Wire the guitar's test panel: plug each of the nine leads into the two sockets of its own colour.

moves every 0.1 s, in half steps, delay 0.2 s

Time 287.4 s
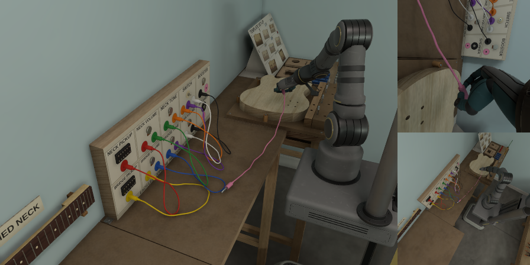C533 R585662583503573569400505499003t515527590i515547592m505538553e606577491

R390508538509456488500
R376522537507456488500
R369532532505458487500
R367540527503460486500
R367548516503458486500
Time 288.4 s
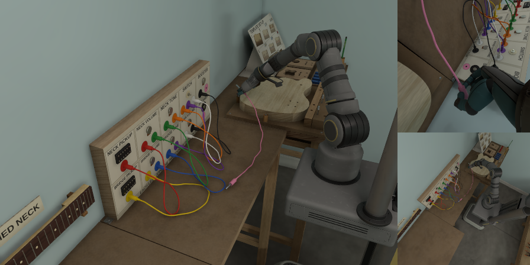C533 R539671592471569567423525441003t514527590i515547592m505538553e590593513

R437570419500460472500
R445568418499462470500
R448558436499464470500
R447546460499470470500
R445534487500478478500
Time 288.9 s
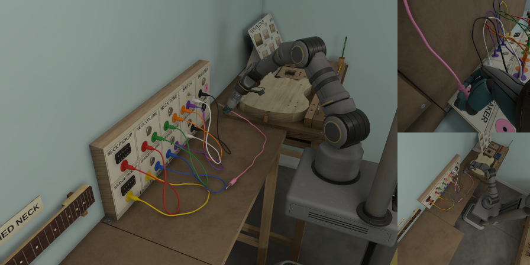C533 R524686577467575557449537422003t514527590i515547592m505538553e580598513

R447524503
R462516509
hold
R492502503
hold
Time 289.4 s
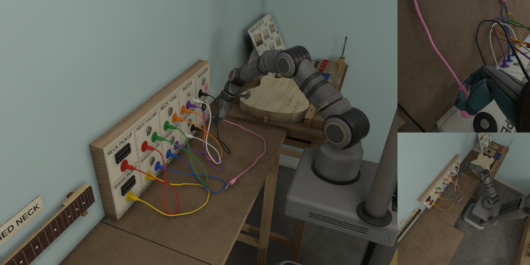C533 R514692575469579553464542417003t514527590i515547592m505538553e573605514

hold
hold
R497506507
R493510512
R490510513
R489506511
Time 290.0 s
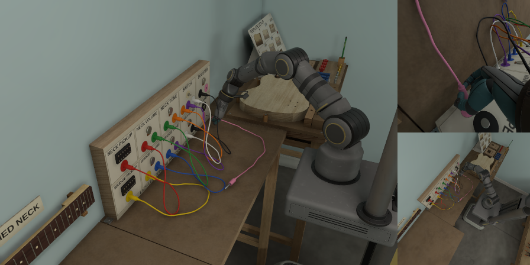C533 R513692576469579554464542417003t514527590i515547592m505538553e572607515

R488500508
R487500506
R487498506
R490498504i504483487
hold
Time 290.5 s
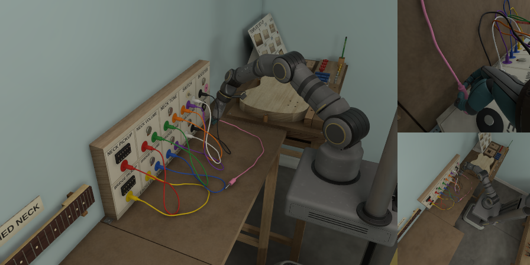C533 R511693577469579554464542417003t514527590i515547592m505538553e570609516

hold
hold
hold
R497498501t503521488i505479481
R494494500t504522487i506478480
R490492498t504524486i506477479
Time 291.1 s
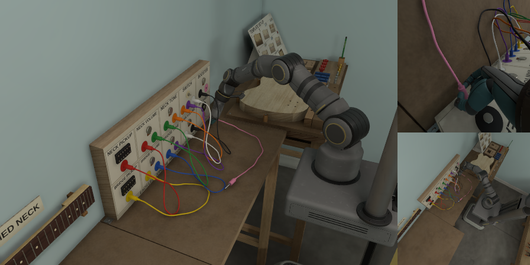C533 R510693578469579554464542417003t514527590i516547592m505538553e570611516

R487492499
R487494501501498503500t504523487i506478480
R486496503t503518491i505480484m500500499
R485496505t502516493i504482487
R484496507503498503500t502518491i505481484
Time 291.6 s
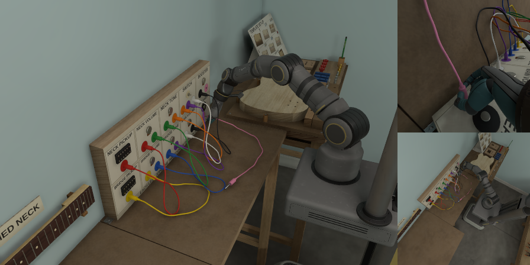C533 R508692578469579553464542417003t515527590i516547592m505538553e569612516

R484496507502498505500t502521489i505479482
R484496509t503523487i506478480
R482496508t503524486i506477479
R479496509m500500501
R480496507
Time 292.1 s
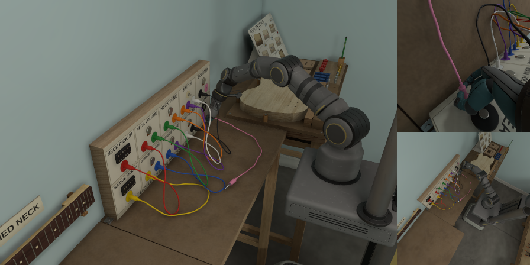C533 R506692579467578554464542417003t516527590i516547592m505538552e569613517

R482496508
R482496508
R482496508
R479496509
Rt502524484i505477481
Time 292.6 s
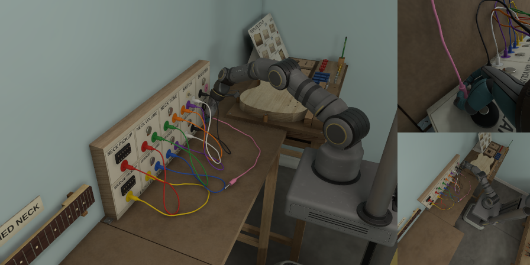C533 R504692580466578553464542417003t516527590i516547592m505538553e568616517

R480496507
hold
hold
hold
R491496501t500514493i502485491
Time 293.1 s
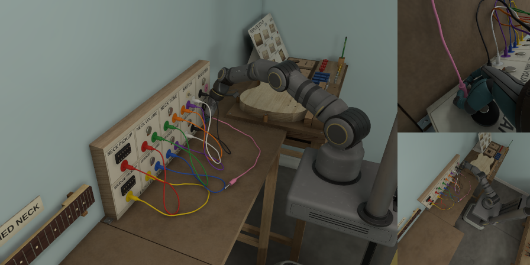C533 R503692580466577554464542417002t518528589i516547592m505538553e567618518

R499496497t500501499i500498499
R499496497t500499500i500501500
R499496497t500499500
R500492496t499498500i500501500
R502484490t499497499i500502499
R505474483t497491500i499510499m500499503
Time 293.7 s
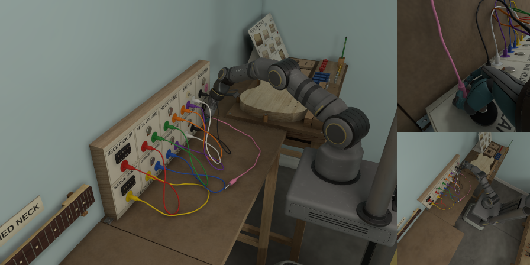C533 R503692580466577554464542417005t519526590i516550593m505538553e568615517

R509466478t496491501i498510499m500500505
R514464475t497496501i498507499m500500505
R520464478t498501501i499502500m500500505
R532468491494504498500m500499504
R543470506491508496500m500499504
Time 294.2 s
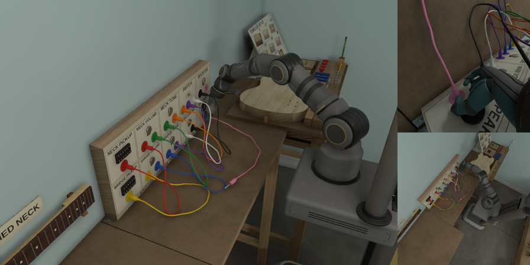C533 R505686576466577554464542417018t515518590i514559591m505538558e569607514

R560472528486512497500
R574472540484516496500
R577468535482518497500
R571460517482520497500
R555450485483520500500
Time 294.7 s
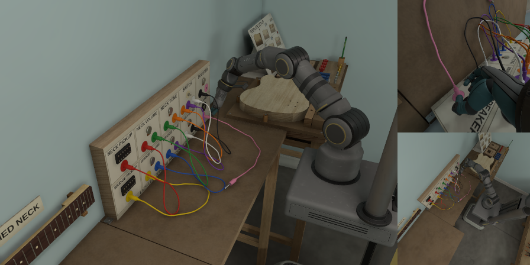C533 R516680580471581551459537417015t514520591i514559592m505537562e574604515

R539438455482522502500
R523428427481524503500
R507422406480526503500
R492422396479528504500
R478424394476532506500
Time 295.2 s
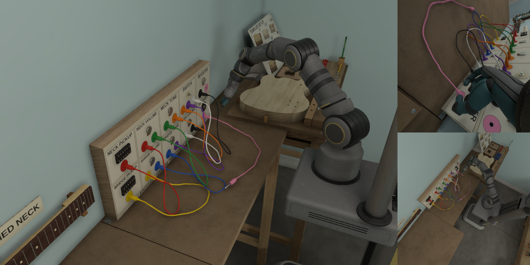C533 R525671575477587545447528420015t514520591i514559592m505537562e578596510

R458430401475534507500
R442438412475536507500
R436450427476534506500
R439458443480530503500
R456460454485524500500
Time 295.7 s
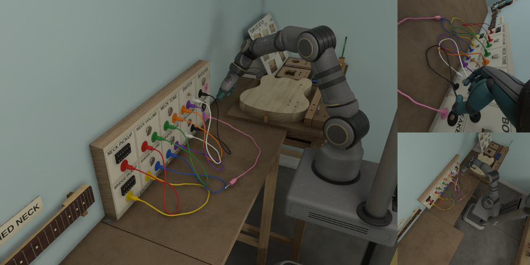C533 R520656555482592535430513430015t514520591i514559592m505537562e583583495

R472460461491518501500
R488470471496512500500
hold
R500494496498502499500
hold
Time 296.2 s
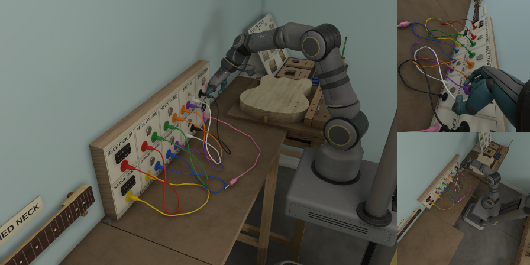C533 R511648544487595529418506443015t514520591i514559592m505537562e584580489

hold
hold
B496501500
B484503500
B467505499
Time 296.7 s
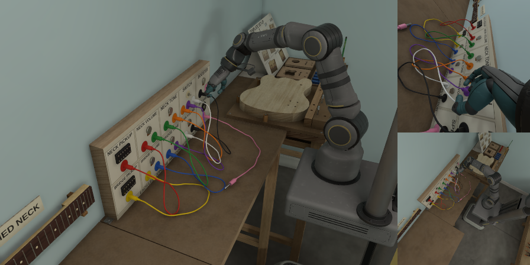C533 R512647544487595528418506443015t514520591i514559592m505537562e584580489

B455506498
B451507498
B455507499
B467505500
B484503500
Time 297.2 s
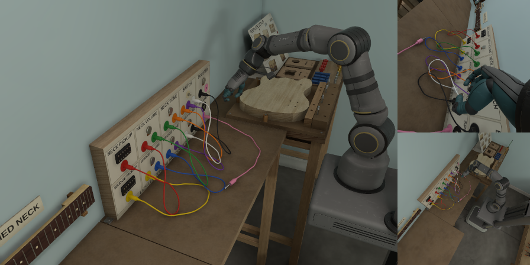C533 R531647531487595528418506443015t514520591i514559592m505537562e603580477

hold
hold
hold
hold
hold
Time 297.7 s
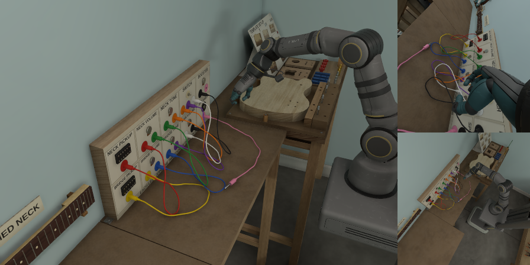C533 R533647529487595528418506443015t514520591i514559592m505537562e606580474

hold
R500490500498502499500t500498500i500502500
R501482498496504500500t499494500i499505500
R500484496490512503500
R499496493486518503500
R498514484479526504500
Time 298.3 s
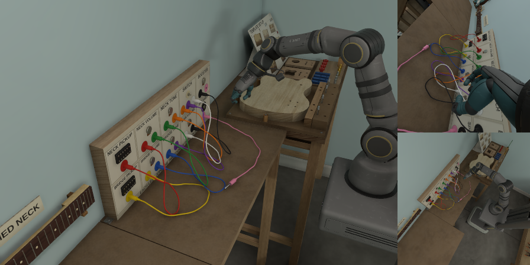C533 R534646529488595527417505444020t514517591i514562592m505537562e606580474

R497532475474532507500
R499548465470538505500
R499560459467540506500
R500566452468540505500
R498570450468540505500
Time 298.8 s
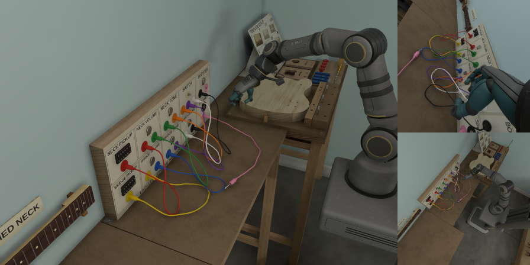C533 R533651524488598514408494462024t513514591i513564592m505537562e607579472

R500566446468540505500
R500562446468540505500
R502558447469540503500
R502556447469540503500
R503552445469542503500
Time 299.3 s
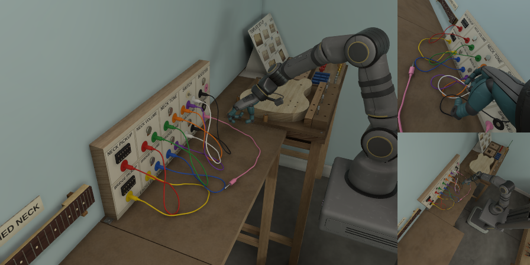C533 R533664513486599495401486492024t513514591i513564592m505537562e608578471

R503550445469542503500
R503550445470540501500
R502550447470540501500
R501550449470540501500
R500548452469542503500
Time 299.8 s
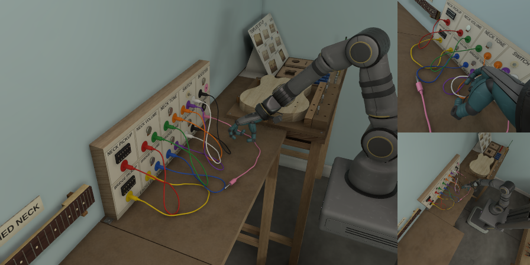C533 R533675501481596478404486524024t513514591i513564592m505537562e607578470

R498546456467542502500
R496544462469540503500
R493542469471538502500
R491540475474534500500
R487538478478528500500
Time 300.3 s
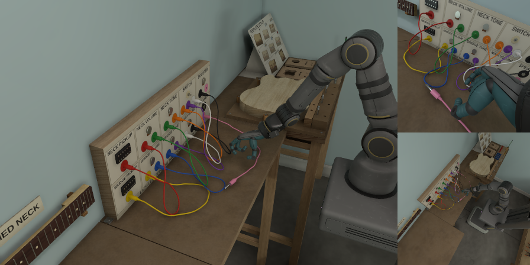C533 R533683492472590465414492550024t513514591i513564592m505537562e604580471

R488534482485520500500
R492524488
hold
hold
hold
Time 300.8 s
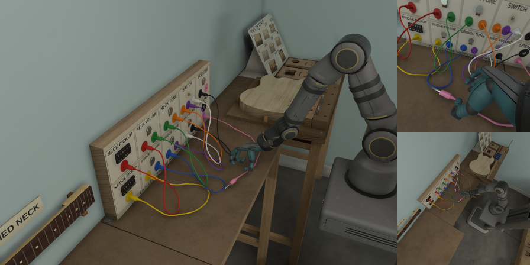C533 R530691487465584459424500565024t513514591i513564592m505537562e598583472

hold
R489514489499500502500t500503500i500497500
R478526478t501505500i501495500
R471542469i501495500
R471548469i501495500
R479544477i500495500
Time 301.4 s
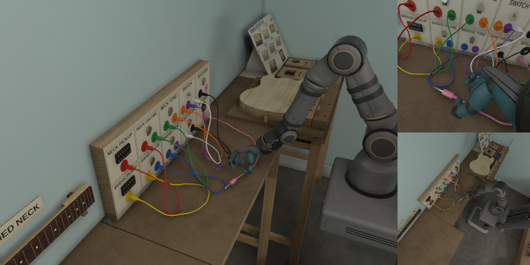C533 R528694485464584459425500566019t513517591i514561592m505537562e593586472

R486534486t500502500i500495500
R494520493t500503500i500495500
Rt500504500i500495500
Rt501504500i501495500
Rt501504500i501495500
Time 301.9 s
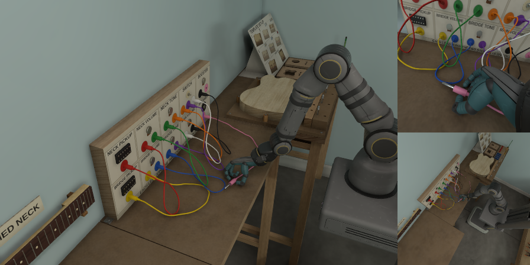C533 R525701481464584459425500566012t514521591i515554592m505537562e587590472

Ri501494500
Rt500503500i501495500
Rt500501499i500497498
Rt500508496i501492495m500500498
Rt501514492i502487490m500500497
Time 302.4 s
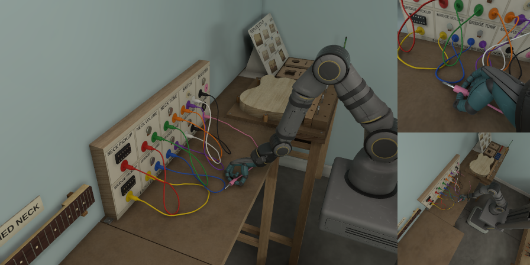C533 R525701481464584459425500566005t515525591i516548593m505537562e587590472

Rt502516491i503486490
Rt502517491i503485490m500500497
Rt502517492m500500497
R499490502i503484490
R499474504500502500500m500500497
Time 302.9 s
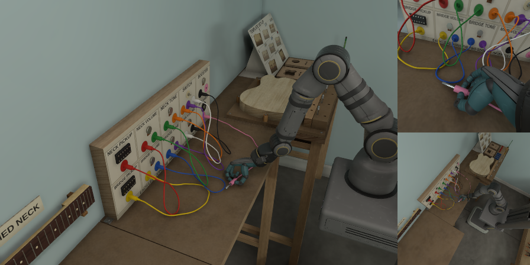C533 R525701481464584459425500566003t515526590i516547592m505537558e587590472

R500462506500506496500
R498460510500510489500
R498458521499518480500m500500498
R495454535500526474500
R494448541500534472500
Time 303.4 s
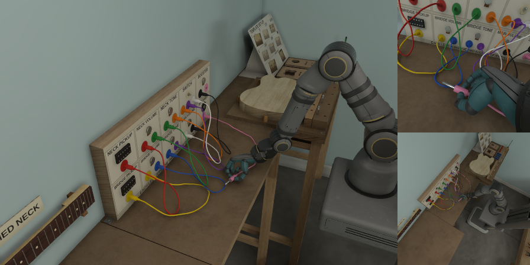C533 R525696482465585460427502568003t514526590i515547592m505537555e592586469

R495442539500540472500m500501499
R498446532499542480500
R506456528498542495500
R513468527499538508500
R517476528503532520500
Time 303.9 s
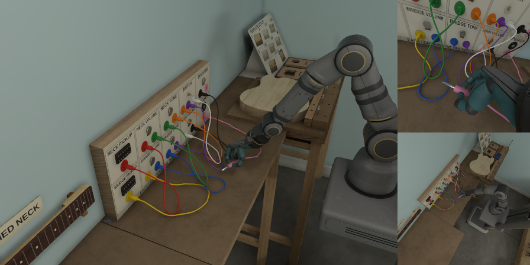C533 R524686489471590468448513584003t514526590i515547592m505538553e598580461

R516476530506526524500
R512472530506518524500
R507474525506512517500
R504482517
hold
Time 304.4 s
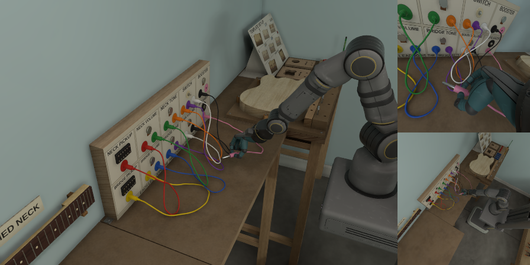C533 R526681494456586476463507593003t514526590i515547592m505538553e600579455

hold
hold
hold
B501500500
B509500501
B523500502
